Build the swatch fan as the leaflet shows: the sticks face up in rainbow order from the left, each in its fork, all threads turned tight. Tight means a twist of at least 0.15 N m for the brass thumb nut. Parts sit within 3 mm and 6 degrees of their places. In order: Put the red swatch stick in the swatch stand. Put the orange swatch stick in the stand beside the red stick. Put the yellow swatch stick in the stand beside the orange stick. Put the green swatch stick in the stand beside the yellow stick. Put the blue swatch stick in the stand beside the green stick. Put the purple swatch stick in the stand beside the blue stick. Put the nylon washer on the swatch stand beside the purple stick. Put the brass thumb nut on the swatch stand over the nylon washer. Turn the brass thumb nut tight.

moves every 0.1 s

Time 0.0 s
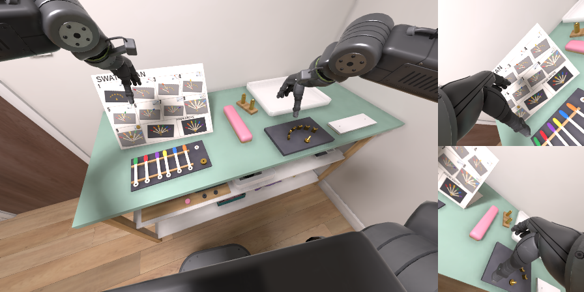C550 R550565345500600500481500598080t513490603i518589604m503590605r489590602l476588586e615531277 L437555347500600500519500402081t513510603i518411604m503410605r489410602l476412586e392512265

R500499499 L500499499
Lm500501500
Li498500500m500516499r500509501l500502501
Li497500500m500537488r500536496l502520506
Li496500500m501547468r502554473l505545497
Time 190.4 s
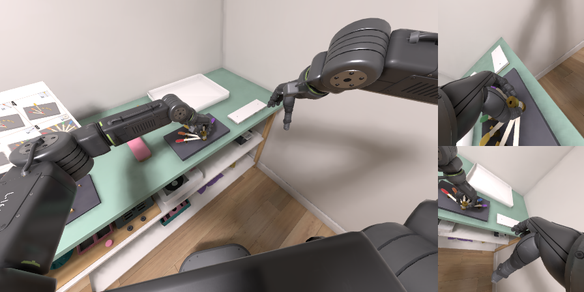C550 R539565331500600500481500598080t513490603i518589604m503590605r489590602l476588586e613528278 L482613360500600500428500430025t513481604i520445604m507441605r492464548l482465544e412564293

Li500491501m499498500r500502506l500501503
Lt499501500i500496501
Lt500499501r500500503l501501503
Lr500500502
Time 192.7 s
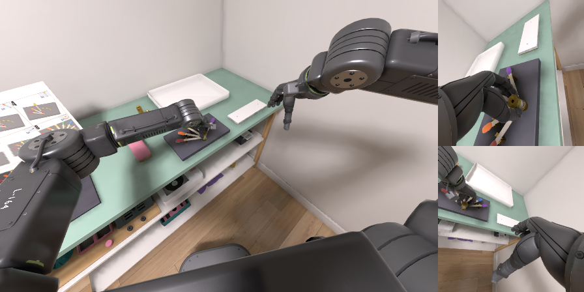C550 R539565331500600500481500598080t513490603i518589604m503590605r489590602l476588586e613528278 L481613361500600500483500401030t512482604i520440605m506440605r492466556l482467550e415563294

hold
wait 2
Lt500496500i500505500m500505500
L499500499499500499500
Li500505500m500505500
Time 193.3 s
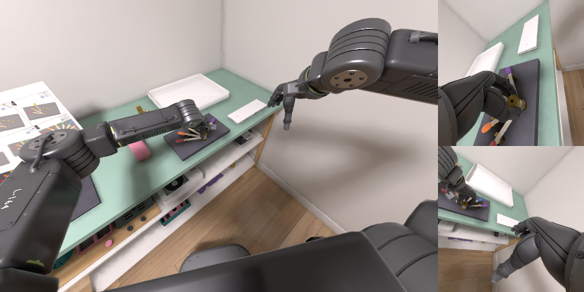C550 R539565331500600500481500598080t513490603i518589604m503590605r489590602l476588586e613528278 L481613361500600500483500401024t512480604i520443605m506443605r492466556l482467550e415564294

Lt500502500i500505500m500505500
Li500505500m500505500
Lm499500500
Lt501487497i499506498m499506497r500500499l500500499
Lt503474492i498511495m499512494r500500497l500500498
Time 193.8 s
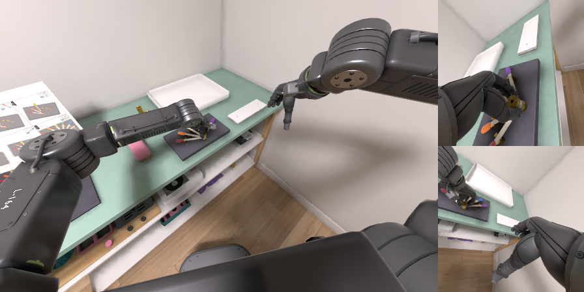C550 R539565331500600500481500598080t513490603i518589604m503590605r489590602l476588586e613528278 L481613361500600499483500401021t512480604i520447606m505446605r492466555l482467550e415564294

Lt503470489i498514494m499514493l501500498
Lt502478492i498512495m500511495l501499498
Lt503477492i498513496m500512495r500500498l501499498
Lt503476492m500513495r500500498
Lt503475491i498514495r500500498l500500498
Lm499513494r500500498l500500498
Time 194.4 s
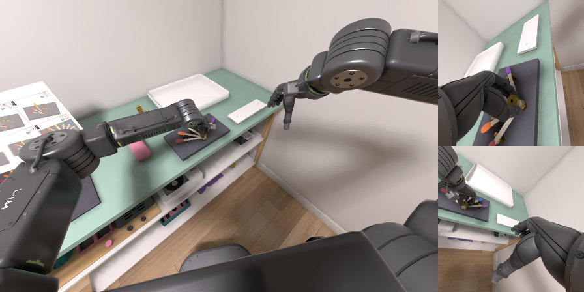C550 R539565331500600500481500598080t513490603i518589604m503590605r489590602l476588586e613528278 L481613361500600499483500401018t512477604i520448605m505447605r492466551l482466546e415564294

Lt503474490r500500498
Lt503473489m500514493r500500498l500500498
Li497514494r500499498
Lt503472489i497515494l500499499
L499499499500501500500t503471488l500499499
L499499498501506500500t504470487m499515493r500499499
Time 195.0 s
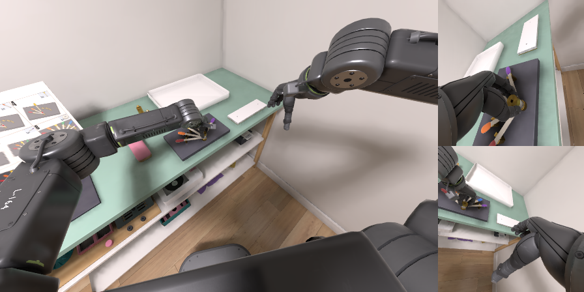C550 R539565331500600500481500598080t513490603i518589604m503590605r489590602l476588586e613528278 L481613361500600499482499402017t512478604i520448605m506447605r492465548l482465543e415564294

L499498498501511500500i498516494l500499499
L499498498501515500500t504469486i498516493
L499498498501517500500i497517493m499516492r499499499
L500498498500518500500t502469486e495497498
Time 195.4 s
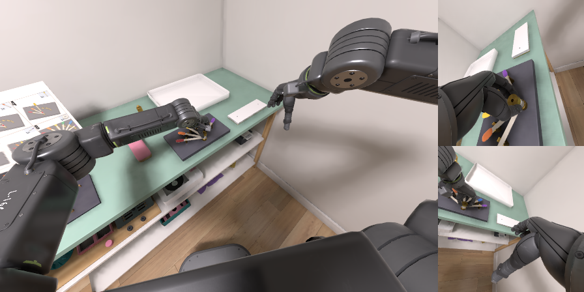C550 R539565331500600500481500598080t513490603i518589604m503590605r489590602l476588586e614528278 L481613361500600500466500406017t516477604i520447605m506447605r492464547l482465543e413564293

L500499498500518500500
L500499498500518500500
L500498498500517500500t498469486i498519492
L500498498500514500500
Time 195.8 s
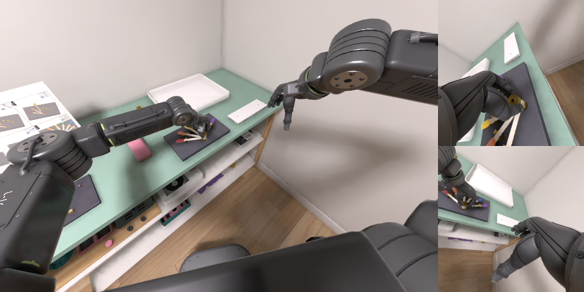C550 R539565331500600500481500598080t513490603i518589604m503590605r489590602l476588586e614528278 L481613361500600500448500415017t518477604i519447605m506448605r491464547l482465543e412563292

L500498498500511500500
L499499498500508499500t495469486i497518493m498515493
L498499498500506499500i497515494
L498499499500506500500
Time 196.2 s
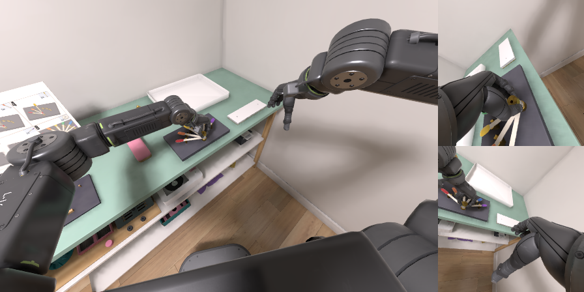C550 R539565331500600500481500598080t513490603i518589604m503590605r489590602l476588586e613528278 L481613361500600500440500420016t517476604i519449605m504447605r491464547l482465543e411563292

L498499499500507500500
L498499499500510500500
L497499499500513500500t495469486
L497499499500516500500e502501501
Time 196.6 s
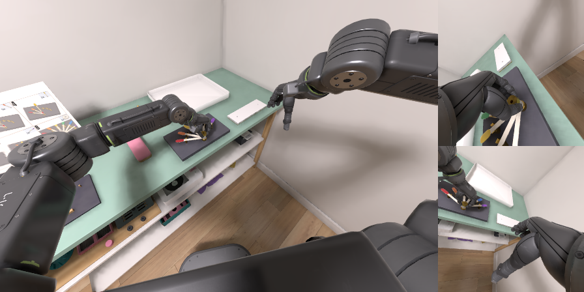C550 R539565331500600500481500598080t513490603i518589604m503590605r489590602l476588586e613528278 L482613361500600500431500428015t518476604i520449605m504447605r491464547l482465543e411564292

L498499499500517500500t493470486m500516492
L498499500500514500500
L498499500500511500500
L497499500500508500500t490471486
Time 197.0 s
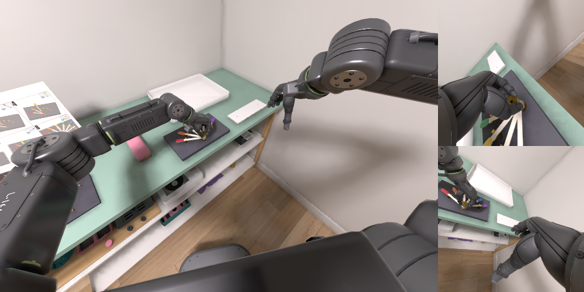C550 R539565331500600500481500598080t513490603i518589604m503590605r489590602l476588586e613528278 L482613361500600500420500440014t519475604i520449605m502448605r491464547l482465543e412564293

L499499499500498500500
hold
Lt488471486
hold
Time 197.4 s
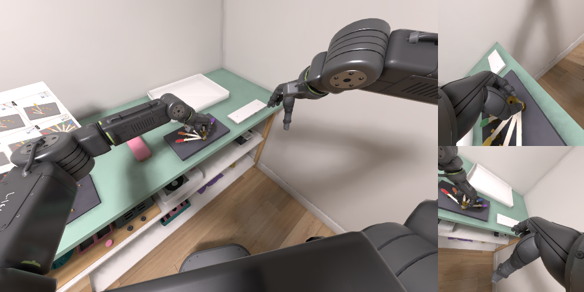C550 R539565331500600500481500598080t513490603i518589604m503590605r489590602l476588586e613528278 L482613360500600500422500437014t517475604i520449605m502448605r491464547l482465543e412564293

hold
L499499499i498513494m502517491
hold
hold
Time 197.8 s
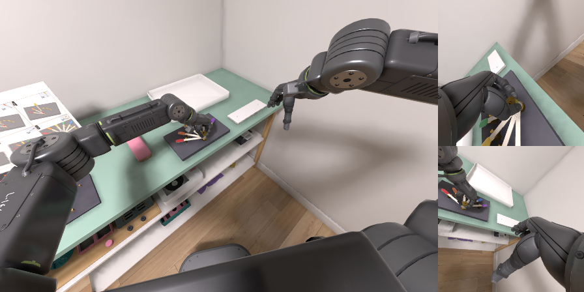C550 R539565332500600500481500598080t513490603i518589604m503590605r489590602l476588586e613528279 L482613360500600500422500437012t515475604i520452604m499448605r491464547l482465543e412564293

Li498509496m505519489
hold
Lt495484494i499505498m504514493
Lt500498500i501500500m497503499
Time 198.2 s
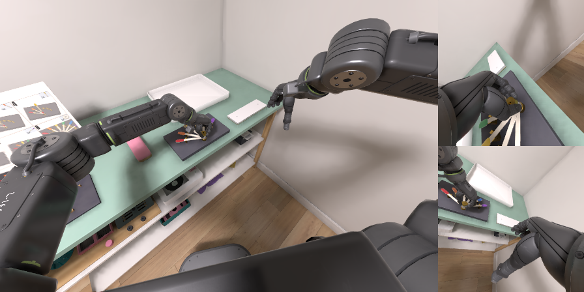C550 R539565332500600500481500598080t513490603i518589604m503590605r489590602l476588586e613528279 L482613360500600500422500437013t515475604i519453603m505447605r491464547l482465543e412564293

Lt500501500i501498501m494500500
Lt500501500i500497501m496499500
Lt499501499i500497500m498499499
Lt498501500i500497500m498498500
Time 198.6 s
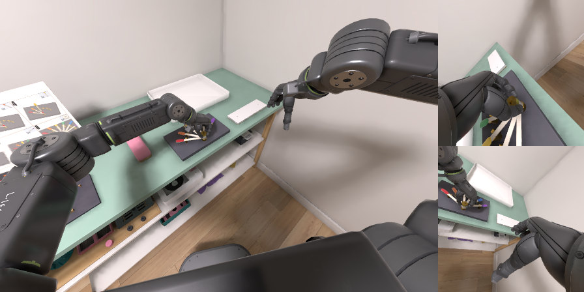C550 R539565331500600500481500598080t513490603i518589604m503590605r489590602l476588586e613528278 L482613360500600500422500437018t517478604i520449604m499446605r491464547l482465543e412564293

Lt497505500i500492500m502494500r500501504l500501503
Lt496505501i500490501m503495501r500501503
Lt496504500i499492501m505496500r500502506l501502505
Lt498501500i500497501r500500503l500501502
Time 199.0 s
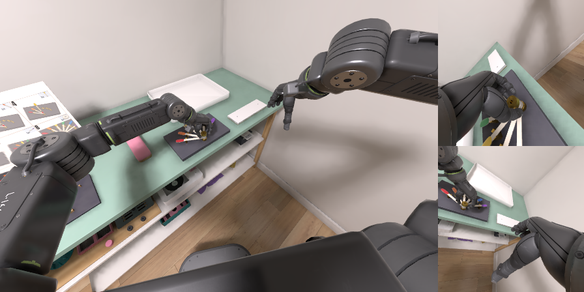C550 R539565331500600500481500598080t513490603i518589604m503590605r489590602l476588586e613528278 L482613360500600500422500437031t513483604i520439605m502440605r491466552l482466547e412564292

Lm503499500r500500503l501502503
Lt500499500m502499500r500500502
Ll501501502
Lm501500500r500500502
hold
Lr500500501l500499501
Lt500502500i500497500m500497500
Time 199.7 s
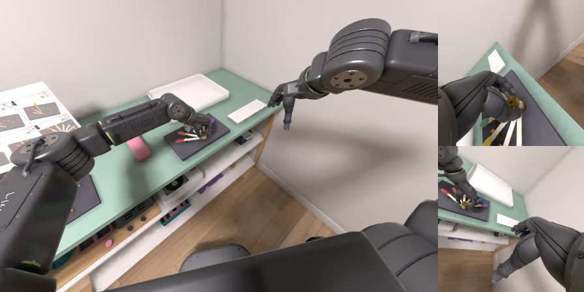C550 R539565331500600500481500598080t513490603i518589604m503590605r489590602l476588586e613528278 L482613360500600500422500437030t513482604i520440605m505440605r491466555l482468549e412564293

L499493499t500508500i500492500m500492500
L499484500t500513500i500487500m500487500
L498473498t500517500i500484500m500484500
L497465495500498500500t500518500i500482500m500482500
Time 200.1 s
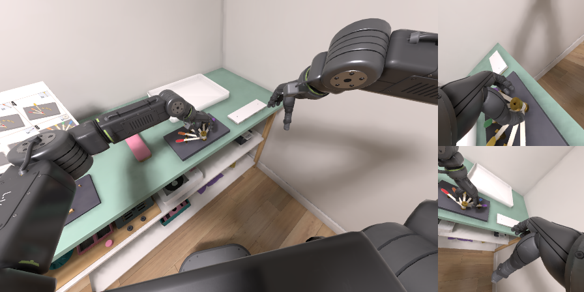C550 R539565331500600500481500598080t513490603i518589604m503590605r489590602l476588586e613528278 L482609360500600500422500437054t512494604i520427606m505427605r491466555l482467550e411562293

L492460487500493500500t500517499i500484499m500483500
L487458479500488500500
L482460472500483500500e471473485
L480463468500481500500
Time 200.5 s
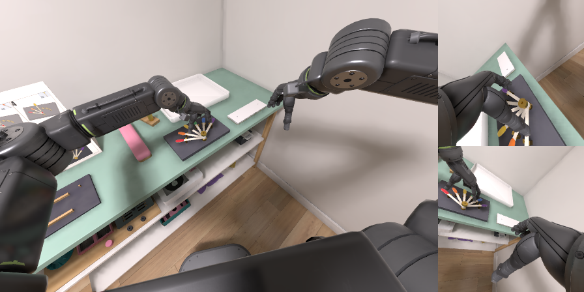C550 R539565331500600500481500598080t513490603i518589604m503590605r489590602l476588586e613528278 L478596355500600501430500429081t512510603i520412605m505411605r491466555l482467550e405555290

L480466467500480500500
L481468467499481500500
L482472470499482500500
L485476475499485500500
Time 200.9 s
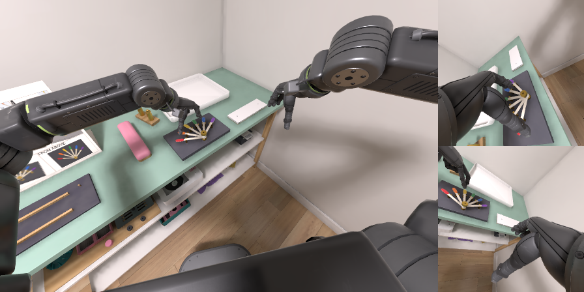C550 R539564331500600500481500598080t513490603i518589604m503590605r489590602l476588586e613528278 L472584344500600501448501415081t512511603i520412605m505410605r491466555l482467550e396547284

L490484483500490500500
hold
L498497496
hold
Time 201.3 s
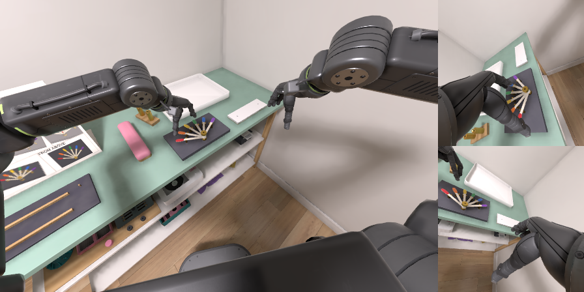C550 R539564331500600500481500598080t513490603i518589604m503590605r489590602l476588586e613528278 L470580340500600501456501410081t512511603i520412605m505410605r491466555l482467550e394545281

hold
hold
hold
hold
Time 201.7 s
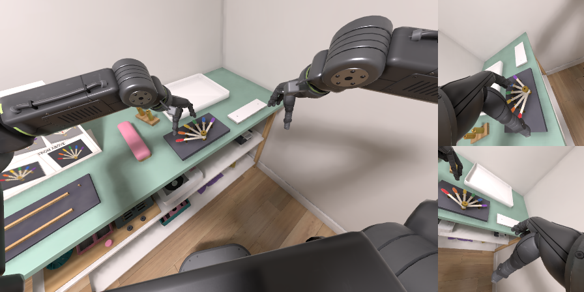C550 R539564331500600500481500598080t513490603i518589604m503590605r489590602l476588586e613528278 L470580340500600501455501410081t512511603i520412605m505410605r491466555l482467550e394545281

hold
hold
hold
hold
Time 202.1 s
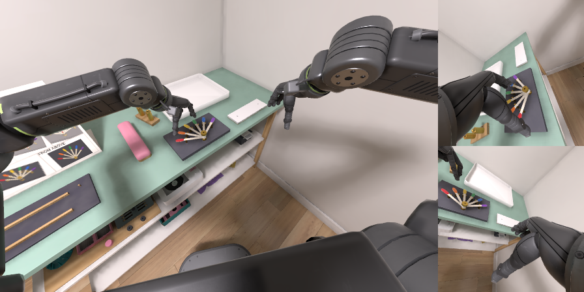C550 R539564331500600500481500598080t513490603i518589604m503590605r489590602l476588586e613528278 L470580340500600501455501410081t512511603i520412605m505410605r491466555l482467550e394545281

done
